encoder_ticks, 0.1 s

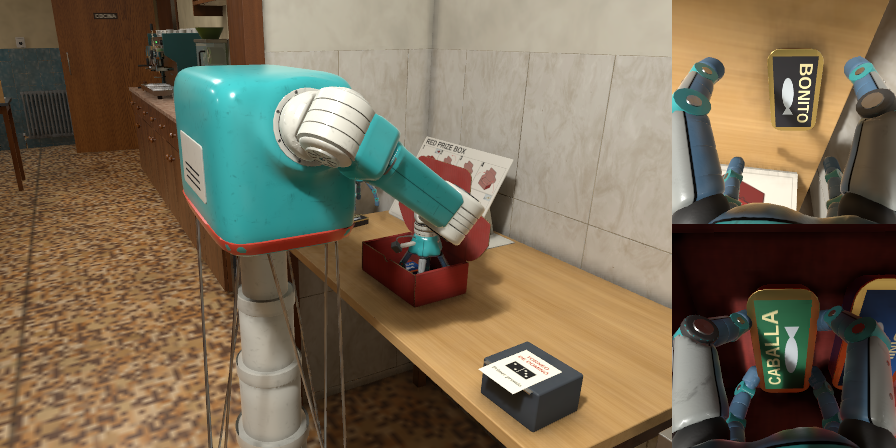R joints 55 6 -69 66 53 -81 21, 421 10 20, 1 1 -100, 69 73 1, 66, tips 0 -40 123, 38 0 123, 0 40 123, -39 0 123. L joints 37 58 -38 68 69 -81 -26, 483 497 80, -1 -1 -100, -82 58 0, 125, tips 0 69 123, 69 0 123, 0 -69 123, -69 0 123. Torso joints 529. Base. Camera -308 -997 607, 41 85 -34, 90 -43 -1
2679,2115,1260,2799,2655,1125,2289,66,0,-40,123,38,0,123,0,40,123,-39,0,123,2466,2706,1612,2822,2838,1121,1749,125,0,69,123,69,0,123,0,-69,123,-69,0,123,529,0,0,2048

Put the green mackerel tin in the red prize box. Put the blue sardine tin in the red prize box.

2679,2115,1260,2798,2655,1124,2290,52,0,-23,119,13,-4,115,2,17,117,-14,-4,115,2464,2707,1612,2825,2836,1123,1751,125,0,70,123,69,0,123,0,-69,124,-69,0,123,529,0,0,2048
